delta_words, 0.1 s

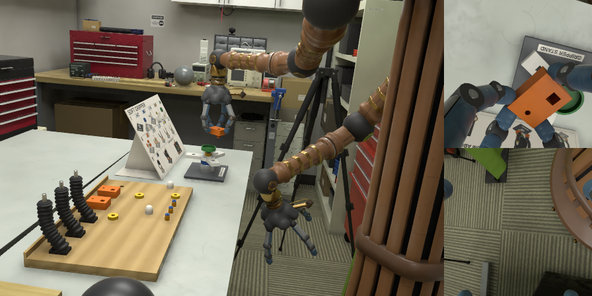R 290 691 1279, 42 85 30, -66 52 -54, 195, tips 0 -110 179, 109 0 179, 0 109 179, -109 0 179. L -2 391 1652, 0 100 0, 79 -1 -62, 56, tips 0 61 179, 17 0 179, 0 -15 178, -42 0 178. Base. Camera 1311, 2 28 96, 100 -7 0

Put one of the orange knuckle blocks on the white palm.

R right 0 tipaway 0i500500500m500500500r500500500 L down 18 near 1 cw 1 close 15t500484496i478500486m500520488r521499492 B500500500
